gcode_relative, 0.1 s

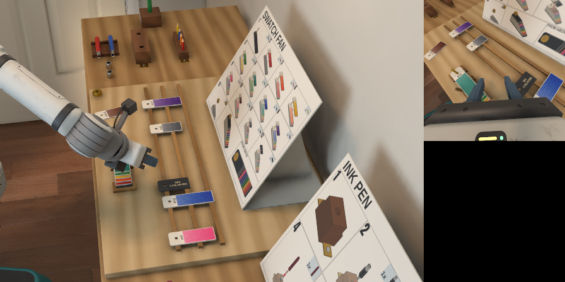R 609 -34 71, 31 61 -73, 90 -45 1, 45. Camera 861 -1154 1003, -7 79 -61, 100 9 0

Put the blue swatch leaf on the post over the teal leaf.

G91 G1 X7.5 Y-7.5 Z-1.4 A0.7 B-0.6 C-4.1 S45.1
